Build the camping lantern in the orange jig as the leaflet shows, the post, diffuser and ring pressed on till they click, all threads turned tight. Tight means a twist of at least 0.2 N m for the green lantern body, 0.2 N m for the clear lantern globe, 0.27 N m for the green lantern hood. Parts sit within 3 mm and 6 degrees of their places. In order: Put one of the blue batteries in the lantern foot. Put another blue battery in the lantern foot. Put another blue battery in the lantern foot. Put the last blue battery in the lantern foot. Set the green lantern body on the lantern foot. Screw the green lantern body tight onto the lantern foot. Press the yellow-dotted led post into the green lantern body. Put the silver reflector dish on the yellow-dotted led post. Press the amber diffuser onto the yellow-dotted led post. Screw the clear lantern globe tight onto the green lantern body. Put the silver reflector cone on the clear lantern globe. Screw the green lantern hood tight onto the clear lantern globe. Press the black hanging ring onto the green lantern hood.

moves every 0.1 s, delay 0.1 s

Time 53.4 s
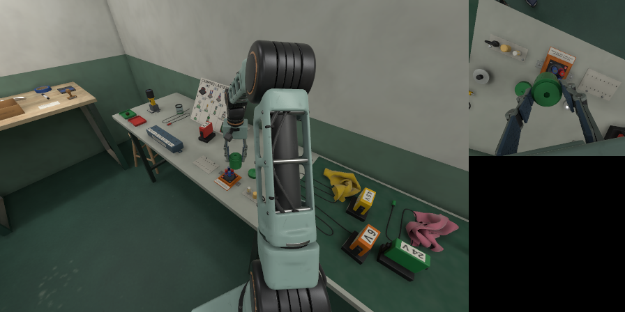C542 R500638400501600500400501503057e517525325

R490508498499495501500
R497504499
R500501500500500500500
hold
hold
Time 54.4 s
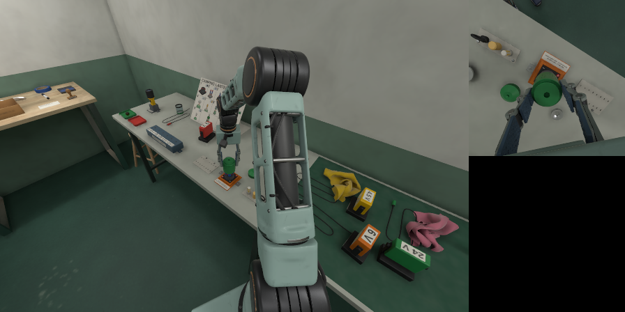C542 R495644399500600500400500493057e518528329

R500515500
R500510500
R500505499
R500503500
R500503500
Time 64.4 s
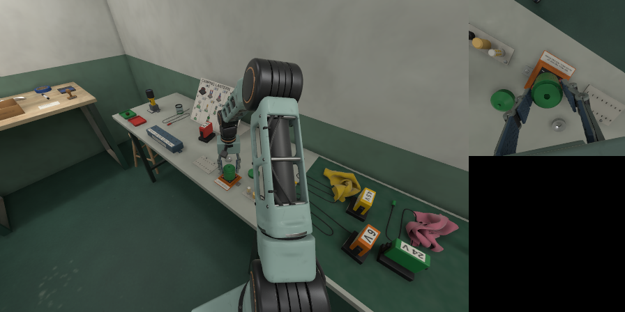C542 R495656399500600500400500493058e518533333

hold
hold
R500500500500503500493
R500500500500516500504
R500500500500531500500
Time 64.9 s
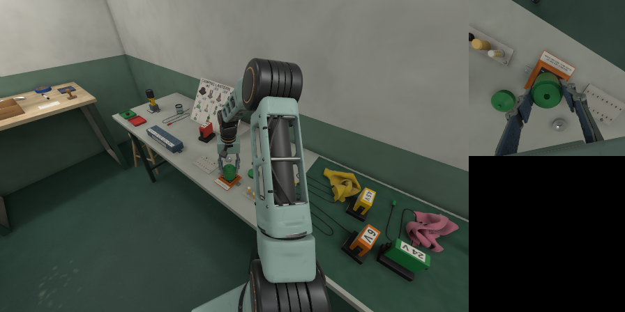C542 R495656399500600500400500498057e517533333

R500500500500543500500
R500500500500550501500
R500500500500554501500
R500500500500555500500
R500500500500555500500
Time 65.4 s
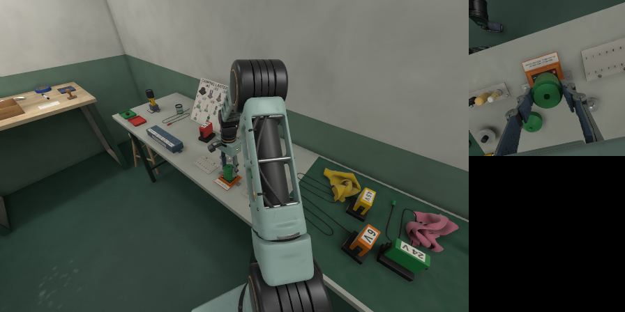C542 R495656399500600500435500576057e511532332

R500500500500554500500
R500500500500554500500
R500500500500555500500
R500500500500555500500
R500500500500553500500
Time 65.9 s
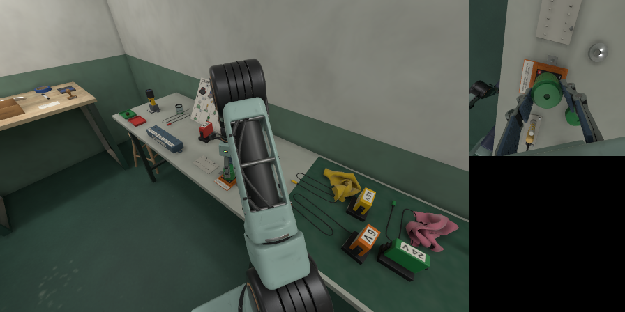C542 R495657399500600499532501595057e502533331

R500500500501554500500
R500500500501554500500
R500500500500555500500e479506496
R500500500500554500500
R500500500500554500500
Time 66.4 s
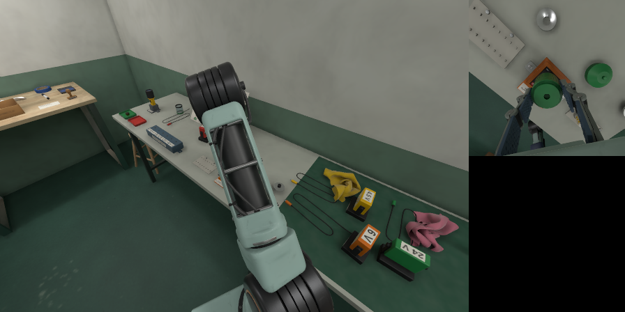C542 R495657399500600499598501522057e493534329

R500500500501554500500
R500500500501555500500
R500500500500554500500
R500500500500555500500
R500500500500554500500e480511496
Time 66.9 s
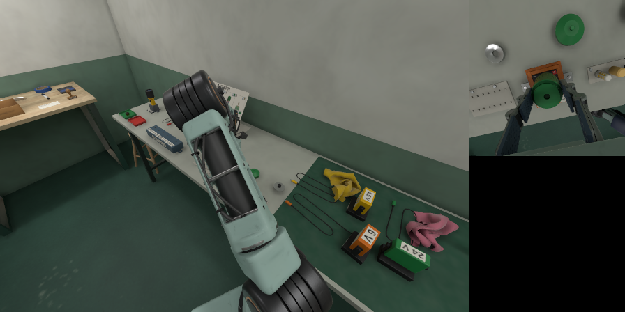C542 R495657399500600500569500427057e483538327

R500500499501554500500
R500500499500554500500
R500500500500554500500
R500500500500555500500
R500500499500555500500
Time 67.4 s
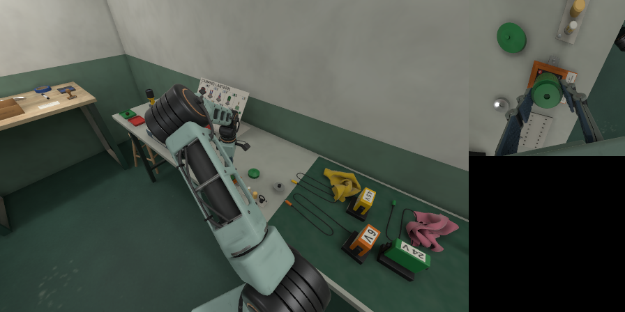C542 R495657399500600500473500404057e474544326

R500500499500554500500e483514497
R500500499500555500500
R500500499500553500500
R500500499500543500500
R500500500500531500500
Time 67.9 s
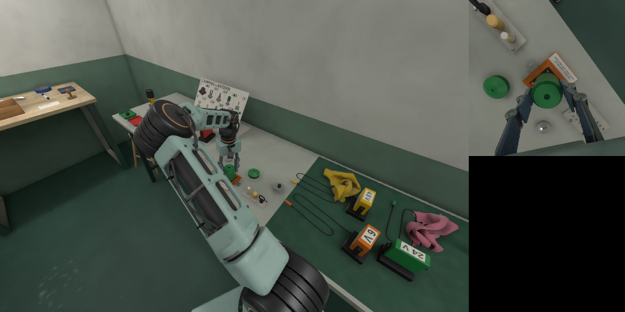C542 R495657399500600500405500469058e467551324

R500500500500521500500
R500500500500513500500
R500500500500509500500
hold
hold
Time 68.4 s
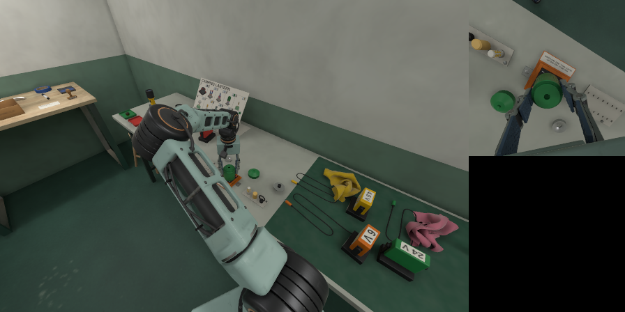C542 R495657399500600500400500495057e465553324

hold
R500500500500502500515
hold
hold
hold
R500499500
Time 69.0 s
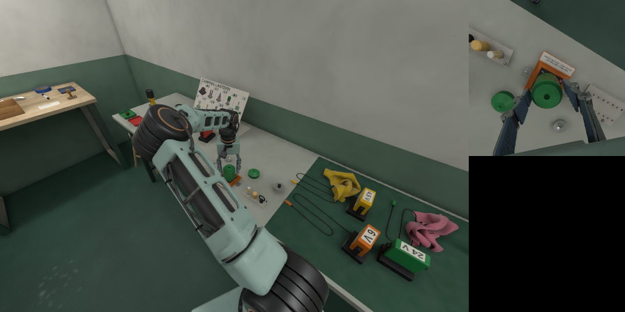C542 R495657399500600500400500496073e465553324

R500494500
R500488499500499500500
R503480497500496500500e500491493
R508475493500491500460
R517479483500481500500
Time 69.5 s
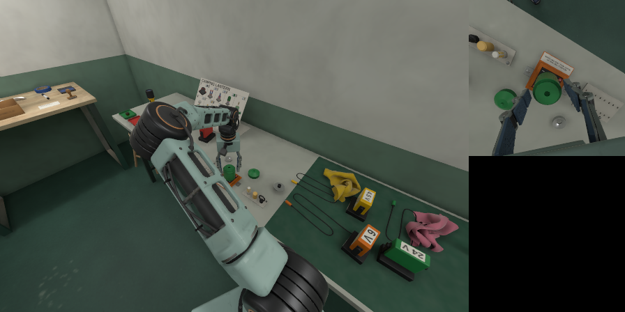C542 R495652399500600500400500494072e465550322

R527487473500472499500
R534497466500466499500
R537505463499464499500
R533513467499468499500
R524518475499475499500
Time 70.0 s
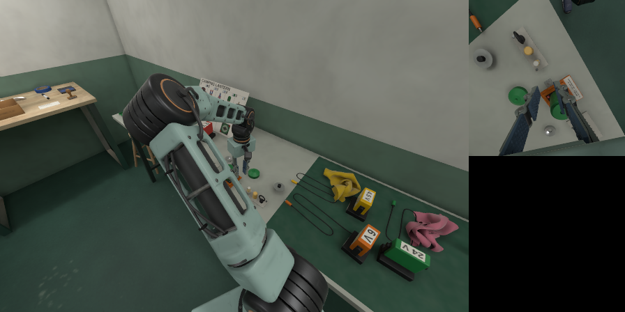C542 R510647384500600501416501445032e473535316

R514517486499485499500
R506513494499493500500
R502507498
hold
hold
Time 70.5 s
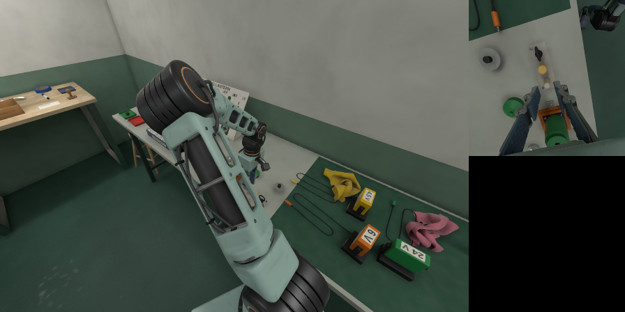C542 R517654376500600500433500425032e478532317

hold
R500505500
R499510500
R499516500e496509507
R500519500e496511508
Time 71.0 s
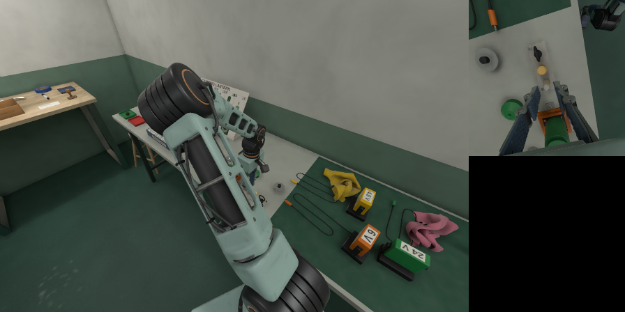C542 R517657376500600500433500426032e478533318

R500517499
R500510500
R500504500
R500501500
hold
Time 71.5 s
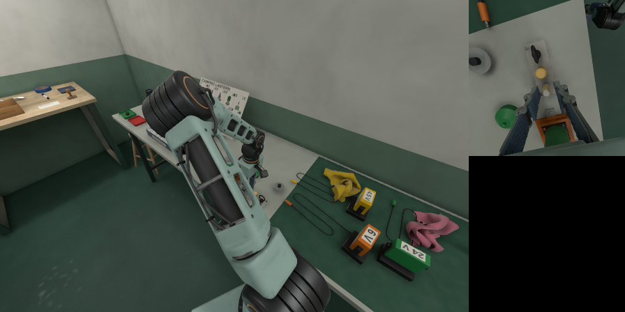C542 R517663376500600500433500426032e477537322

R500500500500500500468
hold
hold
hold
hold
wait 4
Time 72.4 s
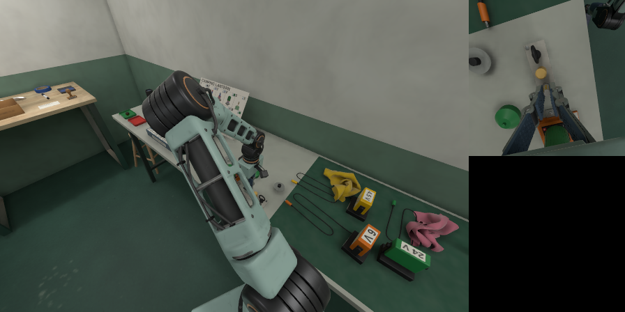C542 R517663376500600500433500426013e477537322

hold
R500499500
R500497500
R500493500
R498487502
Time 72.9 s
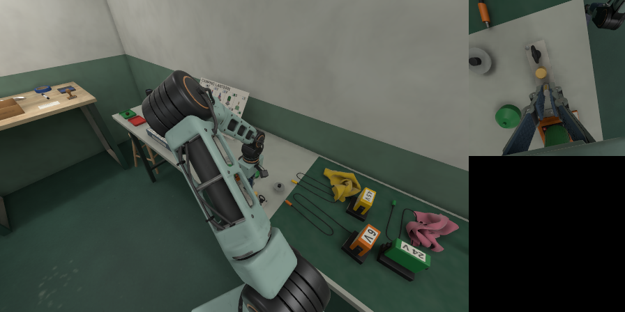C542 R517663376500600500433500426012e477537321

R496481505
R490475511
R483473516
R477472522
R474473527
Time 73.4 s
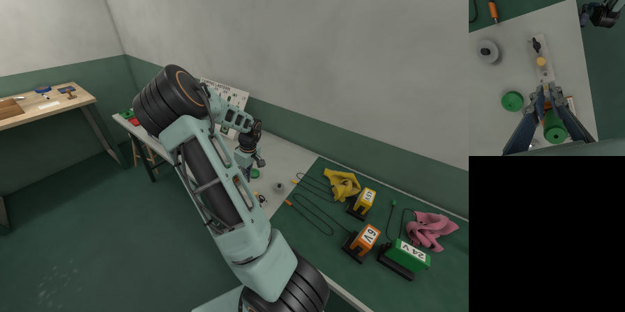C542 R512651381500600500433500426012e476533317

R471477530
R471483530
R475492526
R480500521
R487504513
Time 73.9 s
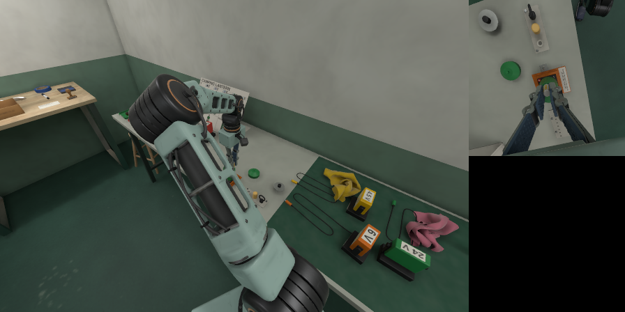C542 R498641396501600499433500426012e472538319

R494504506
R499503502
hold
hold
hold
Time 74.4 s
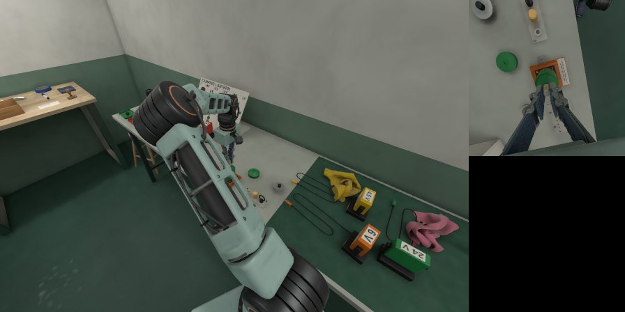C542 R495642399500600500433500426012e472541321

R499502500
R499504501
R499505501e496504501
R500503500
R500503499
R501503500
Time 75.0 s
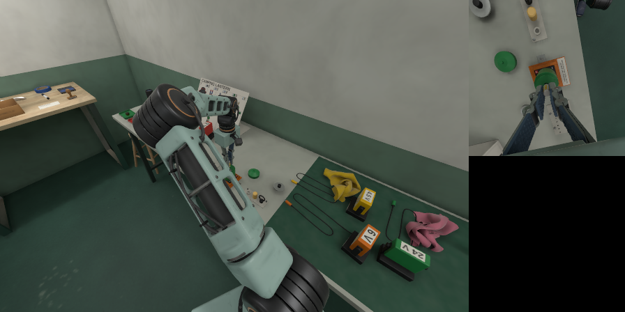C542 R494644400500600500433500426012e471542321

R500504500
R500503500
R500502500
hold
hold
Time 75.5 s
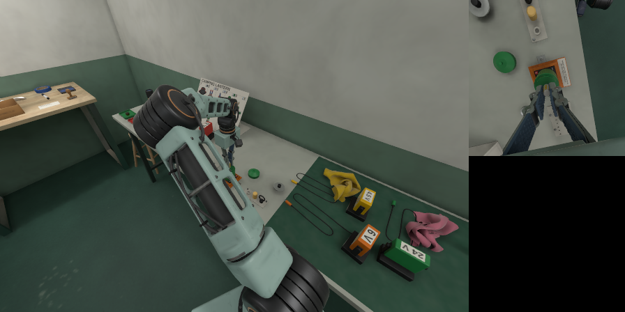C542 R495646400500600500433500426012e471543322

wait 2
R500502500
R500504500
R500507500
R500510500
R500511500
R499512500
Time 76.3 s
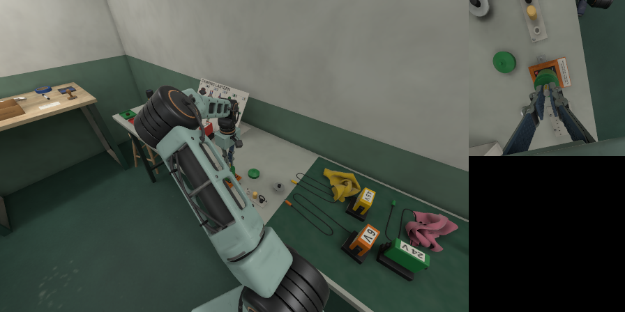C542 R495647400500600500433500426012e471543323

hold
R499512500
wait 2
R499510500
R499507500
R499503500
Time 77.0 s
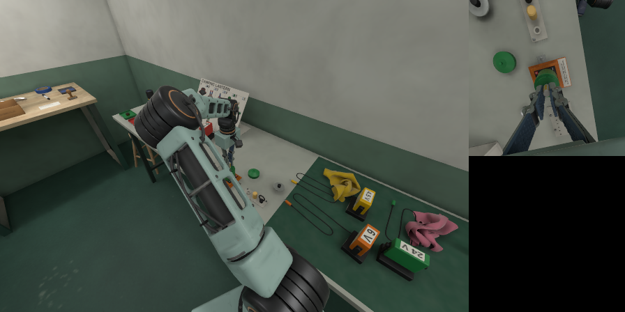C542 R495646400500600500433500426012e471543323

R499499500
R499496500
R500494500
R500495500
hold
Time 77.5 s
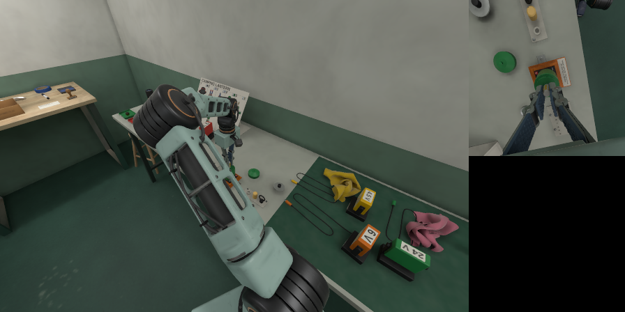C542 R495645399500600500433500426012e471542322

hold
R500501500
R500502500
R500503500
R500503500501500500515
hold
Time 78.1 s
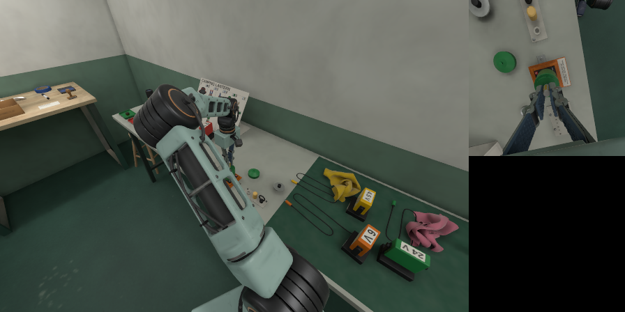C542 R494646400500600500433500426012e471543322

R500500500500500500500
hold
R500500500
R500495499
R500489500500499500535
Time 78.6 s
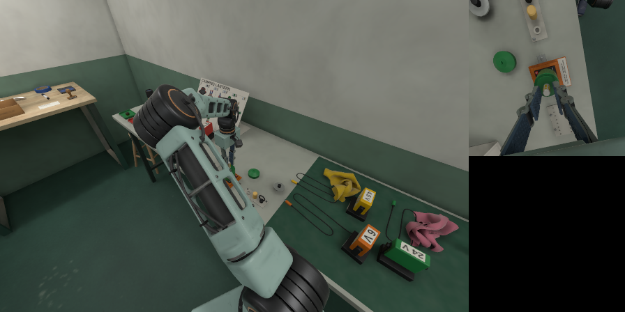C542 R494646400500600500433500426027e471543322

R500483506500495500500
R499479515500490500500
R498484528500482500500
R496495539500476500500
R497509544499473500500
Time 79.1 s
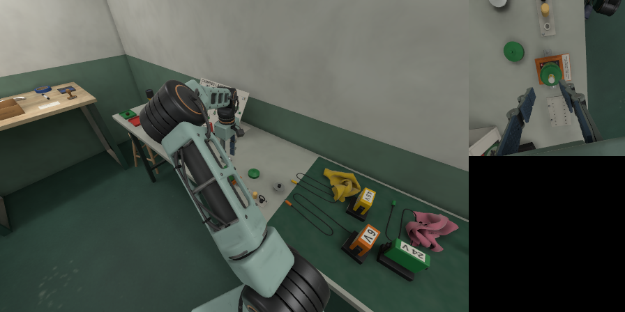C542 R494638407500600501446501416061e475542325

R497520543500471500500e517536535
R497532538501471500500
R497540533501472500500
R498542527501476500500
R499538521501481501500
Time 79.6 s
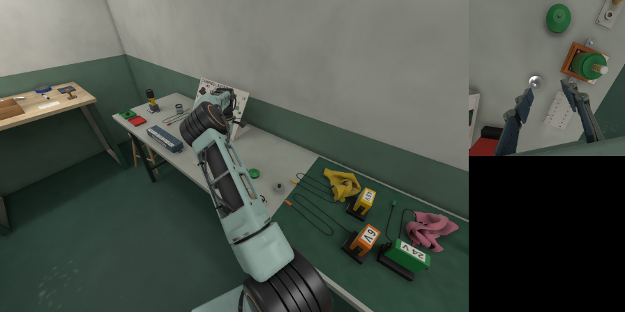C542 R493650428501600500496500400062e485561342

R498527512501489501500
R499518505
R499508501501499500500
hold
hold
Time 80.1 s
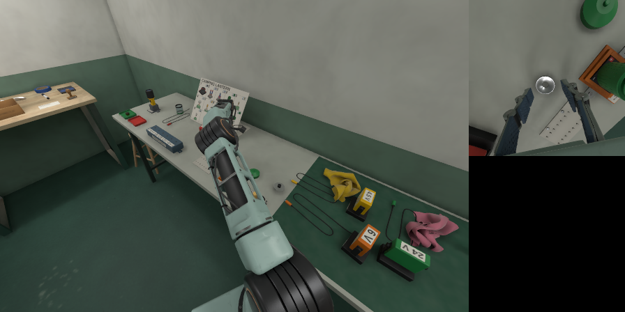C542 R492663434501600500515500401062e489573348

R500502501
R501505502
R501509502
R501511501
R501509501
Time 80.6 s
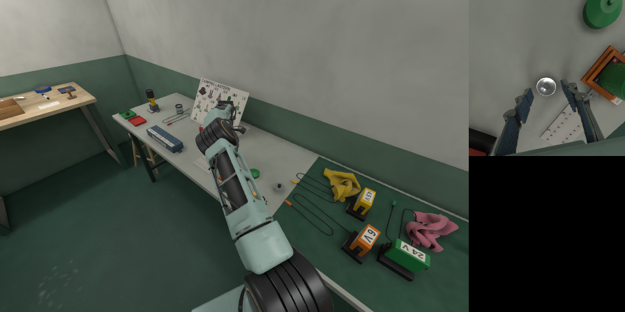C542 R493665434501600500515500401062e489574349

R501506500
hold
hold
hold
R500500501500500500474
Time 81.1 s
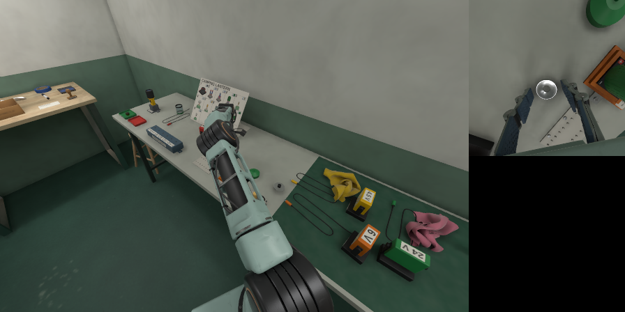C542 R493667434501600500515500401062e490576349

hold
R500500500
hold
hold
hold
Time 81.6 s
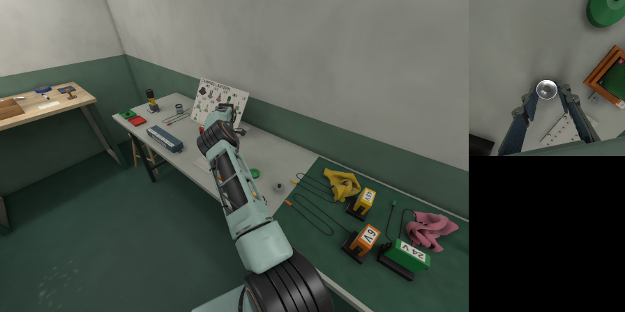C542 R493667434501600500515500401040e490576349

R500498500500500500495
R500494499
R500486495
R501476488500501500500
R501466482500503500500
R502460475499503500500e486461479
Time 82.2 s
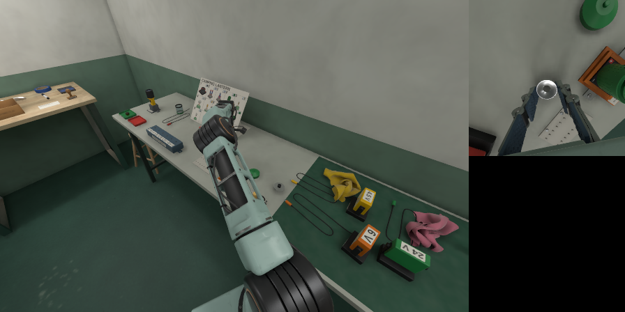C542 R493661432500600501514501401040e488569346

R502457471499503500500e485460475
R502458469499504500500
R502463465499504499500
R503471461499503499500
R502482460499503499500
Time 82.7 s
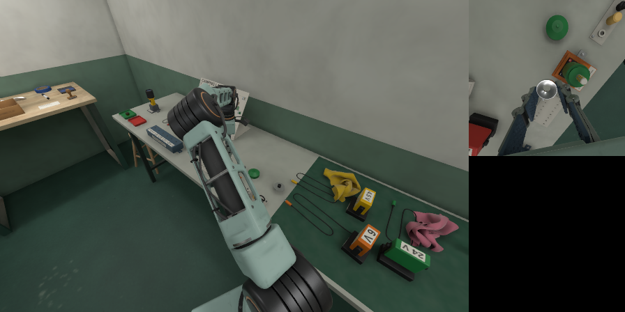C542 R494640416500600501507501400040e480546332

R502494463498503500500
R502502472
R502505485499501499500
R500505494
R500503499
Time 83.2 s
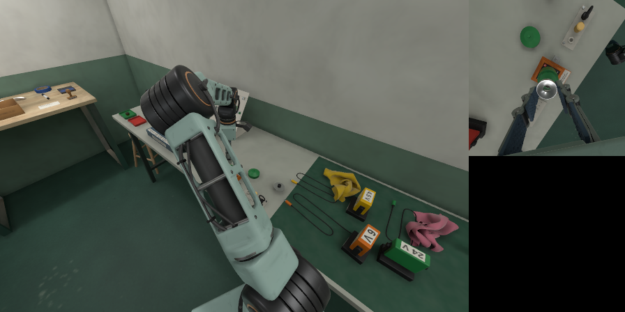C542 R495636400500600500504500400040e478534320

hold
hold
hold
R500502500
R500504500
R500505500
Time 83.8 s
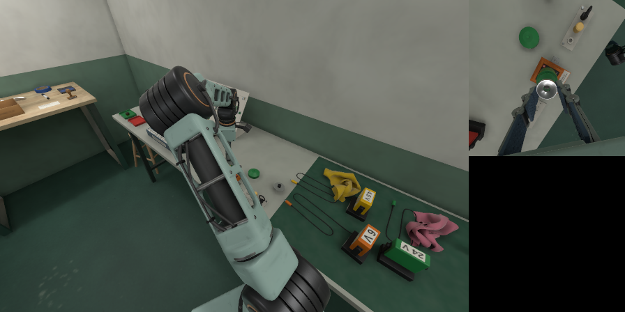C542 R495637399501600500503500400040e477535320

R500503500
R500503500
R500503500
R500504500
R500503500
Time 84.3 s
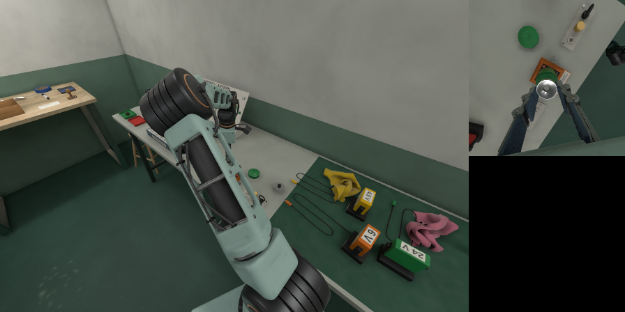C542 R495640399501600500503500400040e477535320

R500502500
hold
hold
hold
R500503500
R500507500
